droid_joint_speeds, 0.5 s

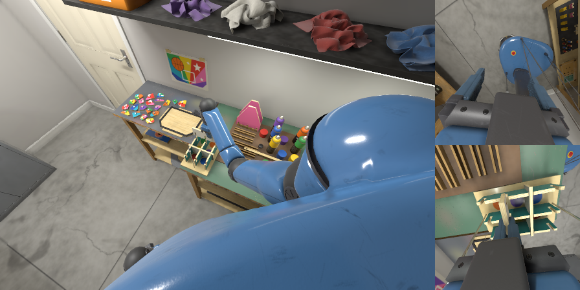R joints 3 24 84 0 -107 139, 574 -239 1011, 0 -1 -100, -62 79 -1, 8. L joints 3 -42 122 0 -80 0, 172 221 884, 0 0 -100, 5 -100 0, 94. Torso joints 829. Base. Head -28 58. Camera 93 -32 1741, 47 -25 -85, -47 -88 0

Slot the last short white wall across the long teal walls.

[-0.02, 0.01, -0.07, -0.01, 0.04, 0.02, 1.00, 0.01, 0.01, 0.00, 0.00, 0.00, -0.01, 0.00, 0.000, 0.000, 0.000, 0.000, 0.00, 0.00]
